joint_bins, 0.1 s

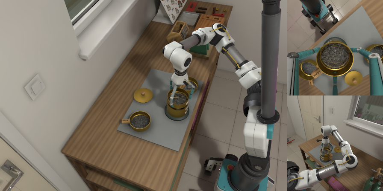R joints 130 37 -89 104 -69 100 -133, 505 -75 133, 0 -1 -100, 93 38 0, 114, tips 0 -63 199, 53 33 199, -56 32 199. Torso joints 145. Camera 278 726 1156, 31 -56 -77, -90 -42 -6

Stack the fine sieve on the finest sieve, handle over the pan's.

127 129 128 129 127 127 128 144 128 128 128 128 128 128 128 128 128 128
